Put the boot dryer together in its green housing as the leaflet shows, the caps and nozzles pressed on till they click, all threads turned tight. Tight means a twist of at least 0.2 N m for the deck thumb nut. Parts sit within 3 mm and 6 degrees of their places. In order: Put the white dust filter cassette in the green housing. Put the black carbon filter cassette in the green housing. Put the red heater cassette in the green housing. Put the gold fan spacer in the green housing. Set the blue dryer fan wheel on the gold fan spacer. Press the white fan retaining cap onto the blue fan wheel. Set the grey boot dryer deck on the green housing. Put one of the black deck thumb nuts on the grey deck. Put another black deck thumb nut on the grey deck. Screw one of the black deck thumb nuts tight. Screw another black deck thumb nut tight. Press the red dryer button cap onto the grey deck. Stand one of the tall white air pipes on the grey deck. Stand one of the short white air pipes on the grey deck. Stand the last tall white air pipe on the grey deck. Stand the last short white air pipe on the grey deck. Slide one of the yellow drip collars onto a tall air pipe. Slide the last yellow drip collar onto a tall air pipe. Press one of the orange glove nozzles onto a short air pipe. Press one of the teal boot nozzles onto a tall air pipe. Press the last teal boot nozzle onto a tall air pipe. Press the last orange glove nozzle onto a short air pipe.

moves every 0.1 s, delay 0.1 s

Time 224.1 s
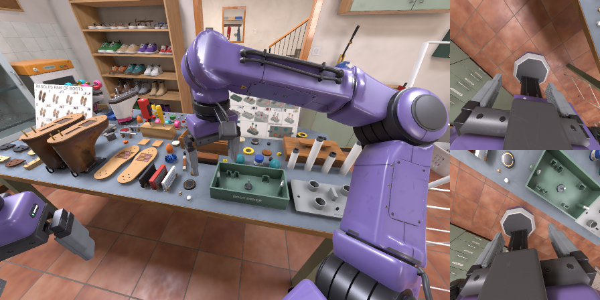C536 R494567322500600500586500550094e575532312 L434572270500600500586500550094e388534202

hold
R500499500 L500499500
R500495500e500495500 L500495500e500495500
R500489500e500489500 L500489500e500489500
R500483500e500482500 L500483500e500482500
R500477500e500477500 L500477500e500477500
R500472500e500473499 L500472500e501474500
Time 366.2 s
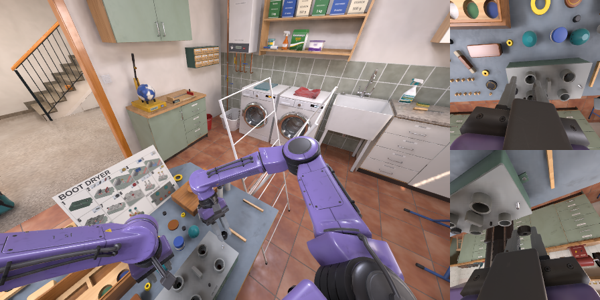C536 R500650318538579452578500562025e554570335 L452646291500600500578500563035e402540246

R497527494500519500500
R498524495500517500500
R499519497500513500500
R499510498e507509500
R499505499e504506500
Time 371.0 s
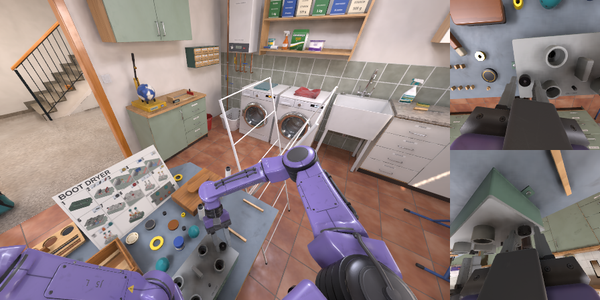C536 R499667315523582448592500540036e558577335 L463663268500600500578500563035e413542255

R499502502521500509500e520490497
R499502502522500510500
R499502502522500510500
R499502502522500510500
R499502503521500510500
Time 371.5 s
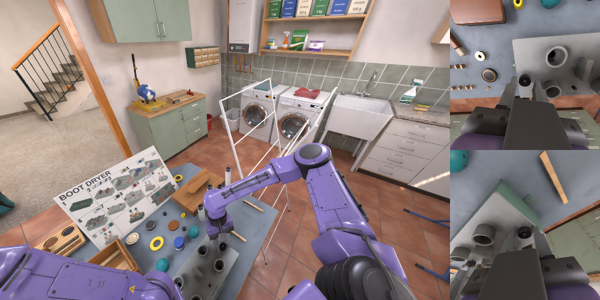C536 R499669316512595472592500540036e565575334 L463664268500600500578500563035e414543256

R498501502520500509500e512497496 L500500500
R499501502515500507500
R499500501511500505500
R499500501506500503500
hold
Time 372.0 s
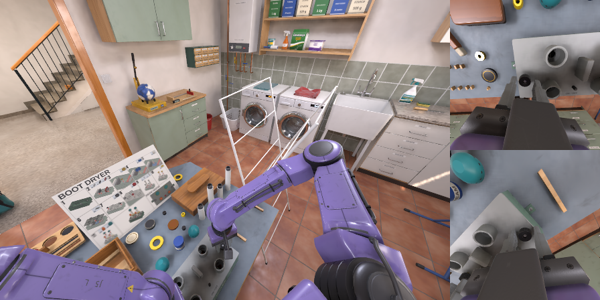C536 R498667317500600498592500540036e570571333 L463663269500600500578500563035e413541255

hold
hold
hold
R501500500500484500500 L501505499
R501500500500467500500 L501510498
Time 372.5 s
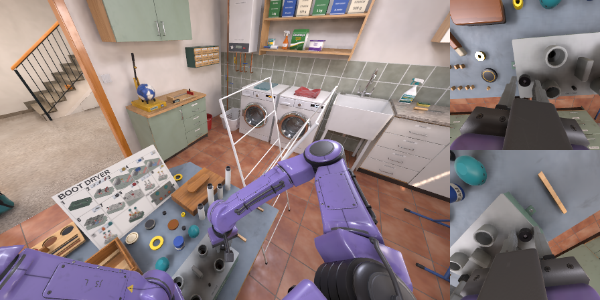C536 R498668317500600500590500543036e570571333 L463663269500600500578500563035e413542255

R500500500500449500500e501504500 L501513498
R500500500500439500500 L501512499500498500500
R500500500501433500500e503506500 L500508500501488500500
R500500500501430500500 L500504499501475500500
R500500499501429500500e503506500 L500501500500460500500e510494502
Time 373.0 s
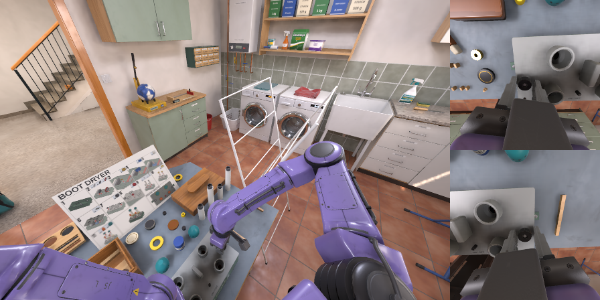C536 R498668317500600500538500593036e570573333 L463668268500600500573500568035e416544258

R500500500500429500500 L500500499500452500500e511493501
R500500500500430500500 L501500500500451500500e530483501
R500500501500430500500 L500500500500459500500e563469497
R500499500500430500500 L500500500500486500500e560472497
R501500499501429500500 L500500501501516500465
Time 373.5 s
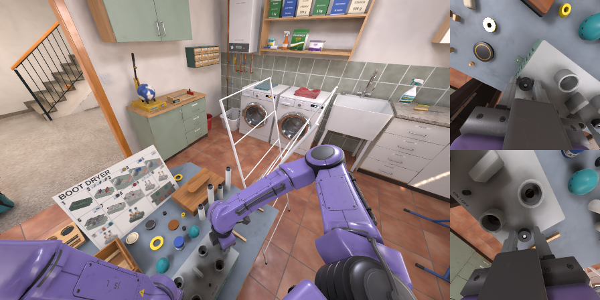C536 R498668317500600500441500581036e572575332 L464668268500600500520500598035e426538258

R501500499501430500500e502504500 L500500500500543500500e493502501
R499500499501429500500 L499500499500559500500
R498500500500430500500e503505499 L499500500500567500500e467514502
R499500500500429500500 L499500500500569500500
R501500500500430500500e503505499 L499500500499569500500e469515501
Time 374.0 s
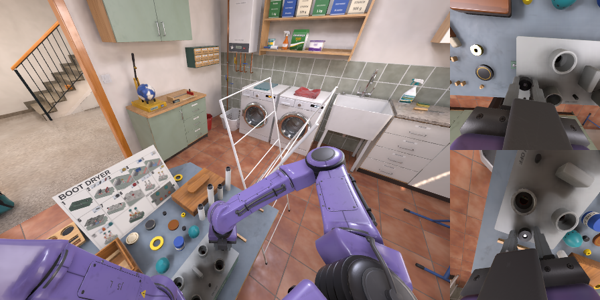C536 R498668317500600500402500483036e572577332 L463668268500600500582500557025e426538258

R500499500500430500500 L499500500499569500500
R500500500500430500500e503505499 L500500500500569500500e477514500
R500500500500429500500 L500500500500569500500
R500500500500429500500e503506499 L500500500500569500500e480513499
R500500500500430500500 L501500500500569500500
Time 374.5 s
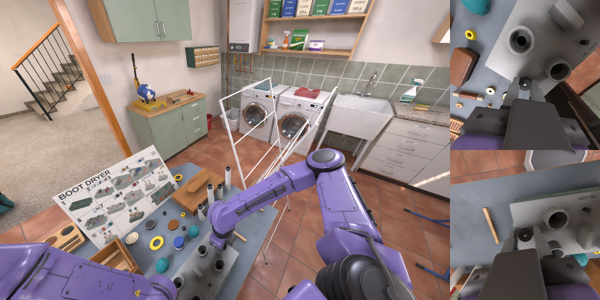C536 R498668317500600500454500411036e573578332 L463668268500600500596500472025e419543258

R500500500500437500500 L501500500500569500500e484512499
R500500500500448500500 L501500500500569500500
R501500500500480500500 L501500500500569500500e487512499
R501500500500514500464e502501500 L502500500500569500500
R501500499500545500500 L502500500500569500500e488511499
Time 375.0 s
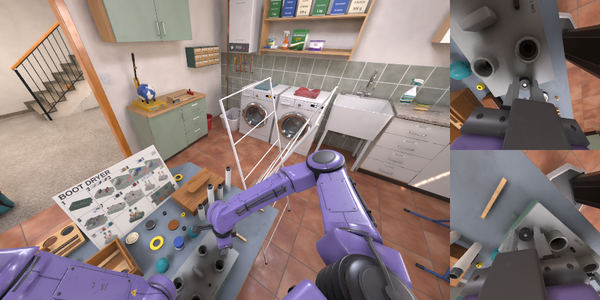C536 R498668317500600500521500402036e574579332 L463668268500600500529500404025e412547257

R500500500500561500500 L502500499500569500500
R500500500500569500500 L502500499500569500500e490511498
R500500500500572500500 L502500499500569500500
R500500500501572500500 L502500498500569500500e491511499
R500500500500572500500e498497500 L502500498499569500500
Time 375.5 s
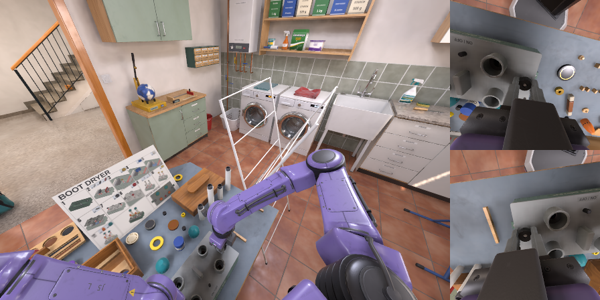C536 R498668316500600500438500422026e573579332 L463668268500600500436500423025e407551257

R500500500500572500500 L502500498499569500500
R500500500500573500500 L501500498499569500500
R500500500500573500500e497496501 L501500498499569500500e492509499
R500500500500573500500 L501500497499569500500
R500500500500572500500e498498500 L500500497499569500500e493510499
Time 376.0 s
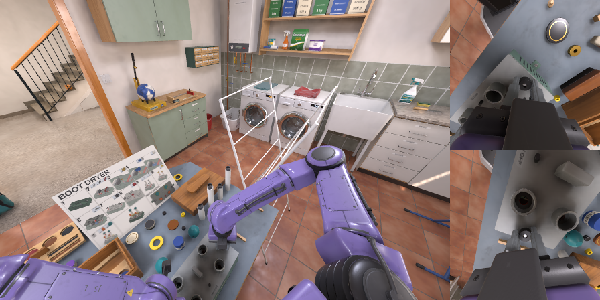C536 R498668317500600500401500514026e572576332 L463668268500600501401500512025e404555256

R500500500500572500500 L500500497499569501500
R500500500500572500500e498497500 L500500498499569501500e492509498
R500500500500573500500 L500500498499568501500
R500500500500573500500e497498500 L500500498499562501500
R500500500500573500500 L499500498500553501500
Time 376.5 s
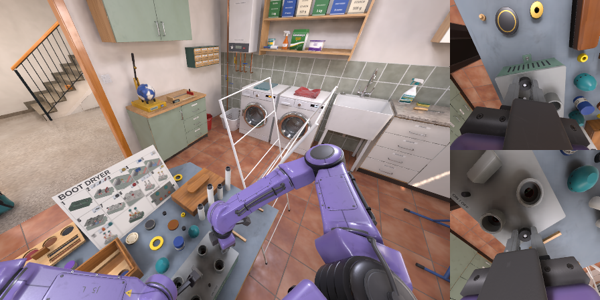C536 R498668317500600500462500593026e571575333 L463668268500600500455500589025e401559255

R500500500500572500500e497498500 L499500498500536500500
R500500500500572500500
R500500500500572500500e497497500
R500500500500573500500
R500500500500573500500e497497500
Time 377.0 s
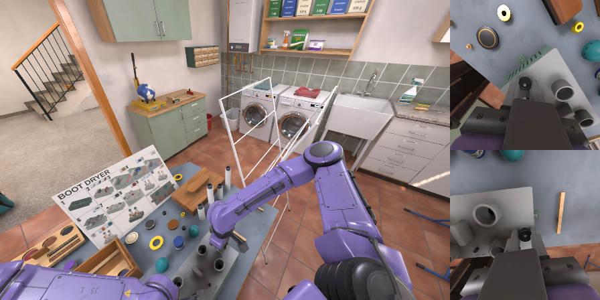C536 R498668317500600500569500573026e569572333 L463668268500600501494500600025e399560255

R500500500500573500500
R500500500500573500500
R500500500500571501500e498495500
R500500500500565501500
R500500500500556500500
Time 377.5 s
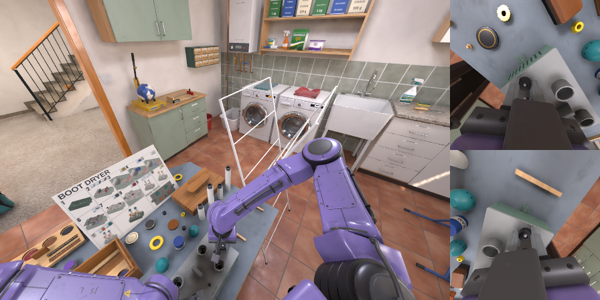C536 R498668317500600500598500479026e568570333 L463668268501600501494499600025e399560255

R500500500500538500500e500499500
hold
hold
hold
hold
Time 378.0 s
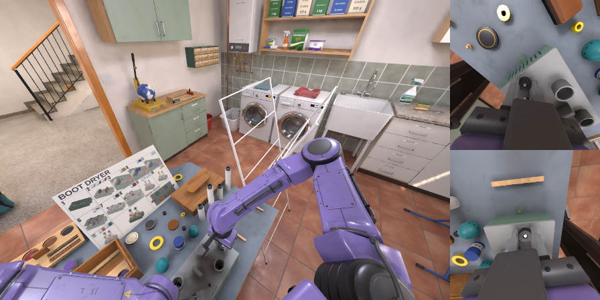C536 R498668317500600500585500448026e568570333 L463668268501600501494499600025e399560255

L500500500500500500500
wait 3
R500500500500484501510 L499500499499483501510
R500500500500466501509 L499500499499466501500e504496502
R500500500500447500500e504505500 L499500499499447500500
R500500500500437500500 L500500499500437500500
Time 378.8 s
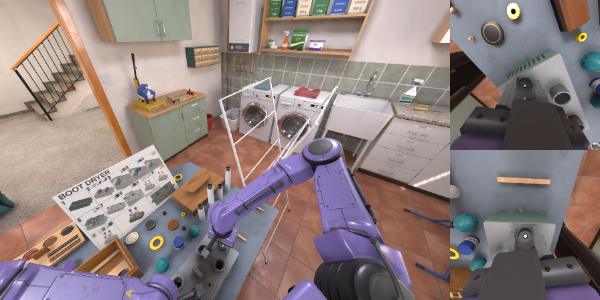C536 R498668317500600500597500476035e569570333 L463668268500600500464500593035e400559255

R500500500500431500500e503506500 L500500500500431500500e507492502
R500500500500428500500 L500500500500429500500
R500500500500427500500e503506500 L500500500500429500500e507492502
R500500500500427500500 L500500500500429501500
R500500500500428500500e504507500 L500500500500429501500e509492503
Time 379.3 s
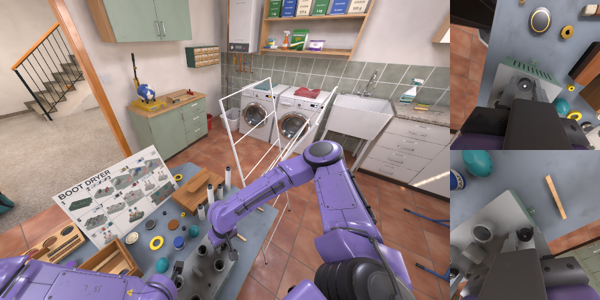C536 R498669317500600500571500570035e570573333 L463668268500600500402500520035e404555256

R500499500501428500500 L500500500501428500500
R500500500501427500500e504506500 L500499500501428500500e507492501
R500500500500427500500 L500499499501428500500
R500500500500427500500e503506499 L500500499500428500500e509492502
R500500500500428500500 L500500500500428500500
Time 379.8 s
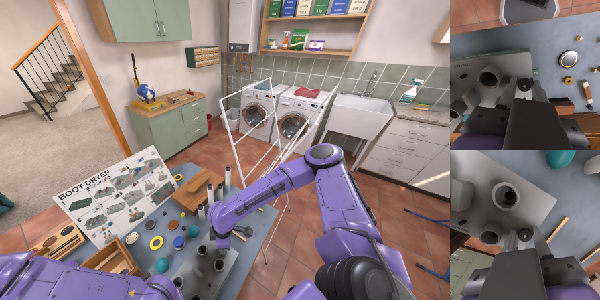C536 R498669317500600500486500599035e571574333 L463668268500600501425500434035e407552257

R500500500500427500500e503506499 L500500500500428500500e510492502
R500500500500427500500 L500500500500428500500
R500500500500427500500e503506499 L500500500500428500500e511491501
R500499500500428500500 L500500500500428500500
R500500500500428500500 L500500500500428500500e513490501
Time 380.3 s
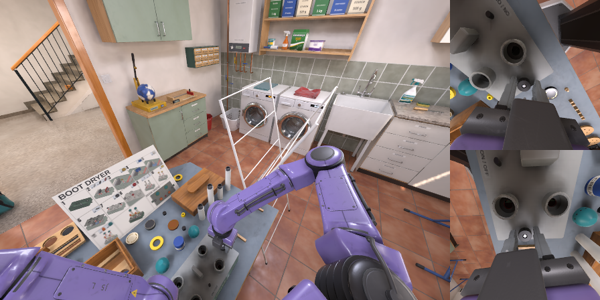C536 R498668317500600500404500527035e572576333 L463668268500600500529500404035e412547258

R500500500500427500500e503504500 L500500500500429500500
R500500499500427500500 L500500500500429500500
R500500500500427501500e504505499 L500500500500429500500e516489501
R500500500500428501500 L500500500500428500500
R500500500500428501500e504506499 L500499500501428500500e518489499
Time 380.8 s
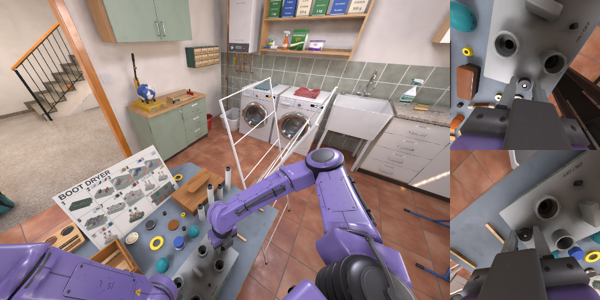C536 R498669317500600500421500438035e572578332 L463668268500600500594500466035e418543258

R500499500500428500500 L500499500501428500500
R500500500501428500500e503505499 L500500499500428500500e522488499
R500500500501434500500 L500500500500428500500e526487499
R500500500500446500500 L500500500500429500500
R500500500500478500500 L500500500501435500500e528488498
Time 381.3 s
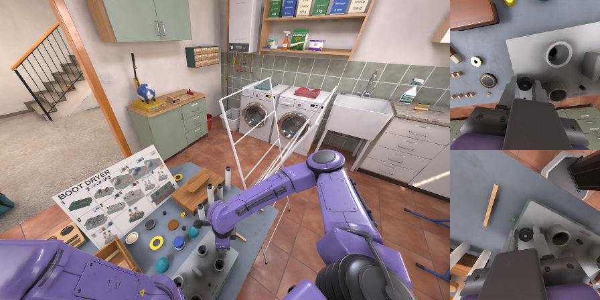C536 R498668317500600500510500400035e574579332 L463668268500600500577500563035e427538258

R500500500500511500465 L500500500501447500500
R500500499500541500500e500498499 L499500500500479500500
R500500499500557500500 L499500500500514500465
R500500500500565500500e500498500 L499500500500544500500e477509502
R500500500500567500500 L500500500500561500500
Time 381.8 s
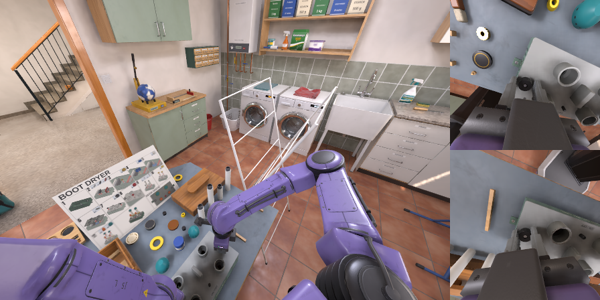C536 R498669317500600500471500404025e573579332 L463668268500600500553500585025e432536258

R500500500500568500500e500498500 L500500499499569500500e468515501
R500500500500568500500 L500500499499571500500
R500500501500568500500 L500500499499572500500e472515500
R500500501500568500500 L500500499499572500500
R500500501500568500500e498498500 L500500499499572500500
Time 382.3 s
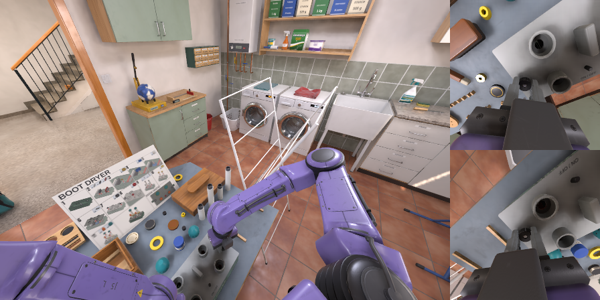C536 R498668317500600500404500471025e572577333 L463668268500600501600500500025e421541258

R500500501500568500500 L500500499499572500500
R500500501500568500500e500498500 L500500499499572500500e482513500
R500500501500568500500 L501500499499572500500
R500500501500568500500e499497500 L501500499500571500500e485512500
R500500501500567500500 L501500499500571500500
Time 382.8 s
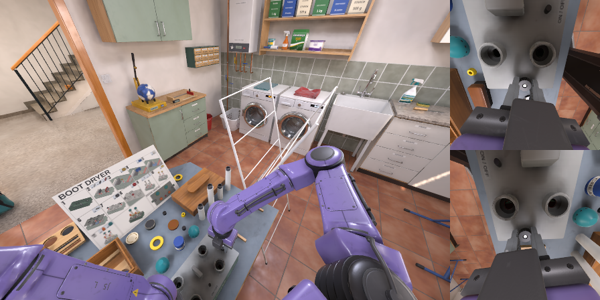C536 R498669317500600500422500563025e572576333 L463668268500600500551500414025e413546258

R500500501500567500500e499497500 L501500499499572500500e486512499
R500500501500568500500 L501500499499572501500
R500500500500568500500e499496500 L501500499500572500500e489511499
R500500500500568500500 L501500499500572500500e489511498
R500500500500568500500 L501500499499572500500
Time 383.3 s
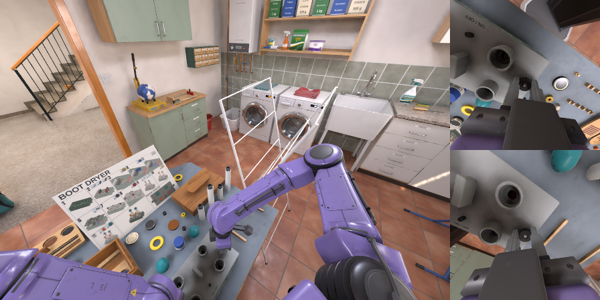C536 R498669317500600500499500600025e571575333 L463668268500600500462500407025e409550258

R500500500500568500500e498496500 L501500499499572500500e490511498
R500500500500568500500 L501500499499572500500
R500500500500568500500e499498500 L501500499499572500500
R500500500500568500500 L501500499499572500500
R500500500500568500500 L501500499499572500500e490510498
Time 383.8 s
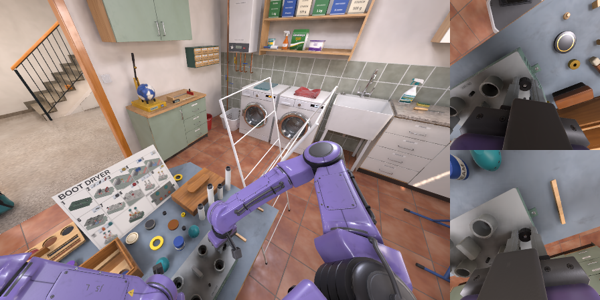C536 R498668317500600500582500557025e570572333 L463668268500600501401500485025e405554257

R500500500500568500500 L501500499499571500500
R500500500500566500500e497497500 L500500499499571500500
R500500500500561500500 L500500499500572500500
R500500500500552500500 L500500499500571500500e493509498
R500500500500535500500 L500500499500565500500
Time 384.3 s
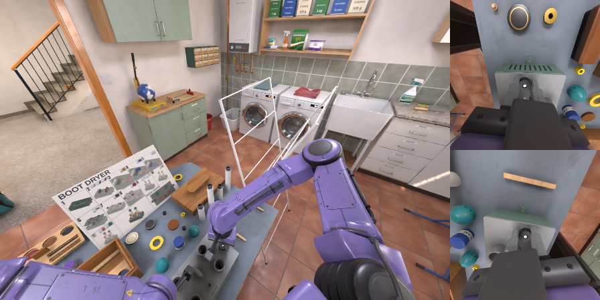C536 R498669317500600500592500461025e568570333 L463668268500600500445500583025e401558255

L500500499499556500500
R500499500500507500500 L500500499500537500500e497505499
hold
L500500499500507500500
hold
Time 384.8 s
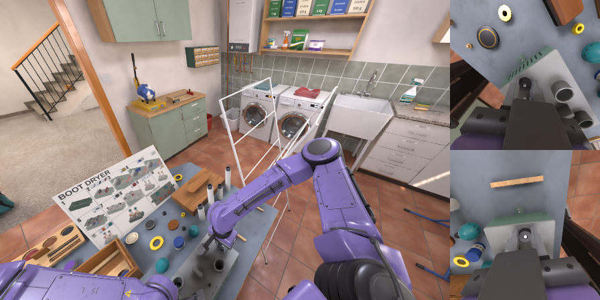C536 R498669317500600500584500446025e568570333 L463668268500600500493500600025e400560255

hold
hold
R500499500500483500510e503502500 L500500499500483500510
R500499500500466500500 L500500499500466500500
R500500500500447500500e504506500 L500500499500447500500e506494502
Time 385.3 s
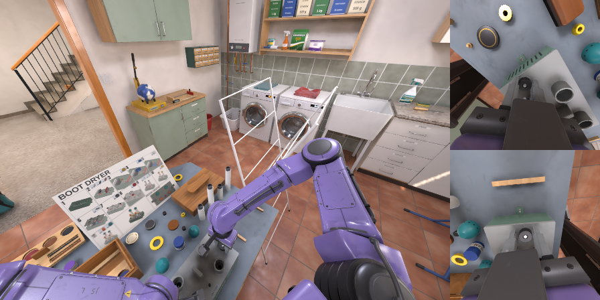C536 R498669317500600500592500460035e568570333 L463669268500600500480500598035e400560255

R500500499500437500500 L500500500500437500500
R500500500500431500500e504507500 L500500500500431500500e507493502
R500500500500428500500 L500500500500429500500
R500500500500428500500e504507500 L500500500500428500500e507493502
R500500499500427500500 L500500500500428500500
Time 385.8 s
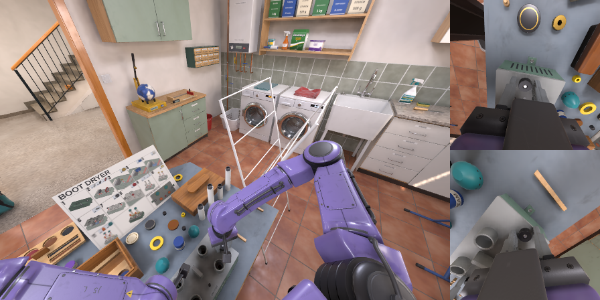C536 R498669317500600500590500543035e569572333 L463669268500600500413500549035e402557256

R500500499500428500500e503506500 L500499500500428500500e506493501
R500500500500427500500 L500500500500428500500
R500500500500427500500e503506500 L500500500500428500500e508492502
R500500500501427500500 L500500500500429501500
R500500500500428500500e503506499 L500500500500429500500e510491502
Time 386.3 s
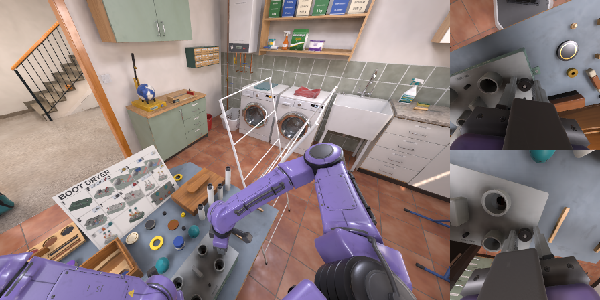C536 R498669317500600500508500600035e570574333 L463668268500600500413500450035e405553257

R500500500500428500500 L500500500500428500500e509491502
R500500500500427500500 L500500500500428500500
R500500500500427500500e503505499 L500500500500428500500e510491502
R500500500500427500500 L500500500500428500500
R500500500500428500500 L500500500500428500500e511491501
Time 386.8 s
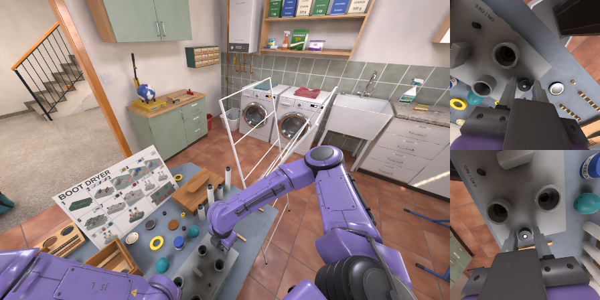C536 R498669317500600500418500557035e571576333 L463669268500600500498500400035e410550258

R500500500500428501500 L500499500500428500500
R500500500500427501500e504505499 L500499500500428500500e513490501
R500500500500427500500 L500500499500428500500
R500499500501427500500e503506499 L500500499500429500500e514490501
R500499500501428500500 L500500500500429500500
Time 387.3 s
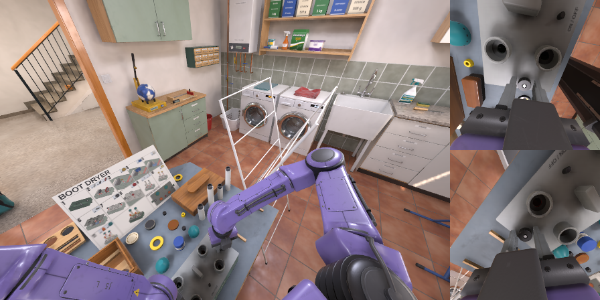C536 R498669317500600500414500448035e572578332 L463669268500600500590500457035e417544258

R500500499500428500500 L500500500500429500500e516490500
R500500500500427500500 L500500500500428500500
R500500500500428500500e503505499 L500500500500428500500e520488500
R500500500500434500500 L499500500500428500500e523487500
R500500500500446500500 L500500500501429500500e525488499
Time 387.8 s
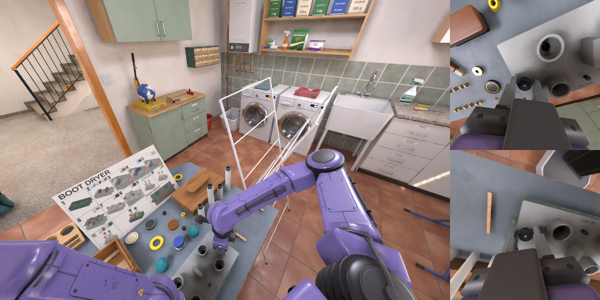C536 R498669317500600500491500400035e573579332 L463668268500600500589500546035e423540258

R500500500500478500500 L500500500501435500500
R500500500500512500465 L500500499500447500500
R500499500500541500500 L499499500500479500500
R500500500500557500500e499498500 L499500500500514500465e492503501
R500500500500565500500 L500500500500544500500
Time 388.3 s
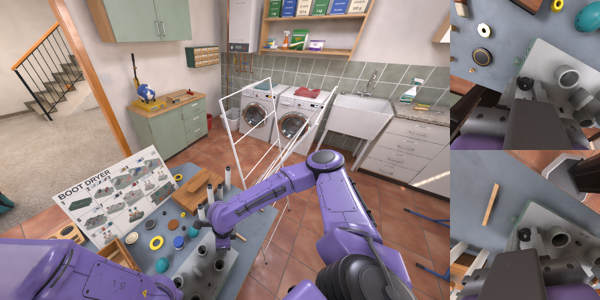C536 R498669317500600500496500400025e573579332 L463668268500600500537500593035e432536258

R500500500500567500500 L500500500500561500500e472513502
R500500500500568500500 L500500499499569500500
R500500500500568500500e499497500 L500500499499571500500e472515501
R500500501500568500500 L500500499499572500500
R500500501500568500500e500498500 L500500499500572500500e478513499
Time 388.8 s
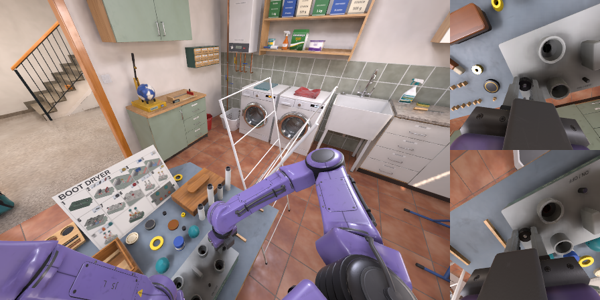C536 R498669317500600500416500446025e573578332 L463668268500600500595500531025e423540258

R500500501500568500500 L500500499500572500500
R500500501500568500500e499498500 L500500499500572501500e482513499
R500500501500567500500 L500500499499571501500
R500500501500567500500e499497500 L500500499499571501500e485513500
R500500501500568500500 L500500499500572501500
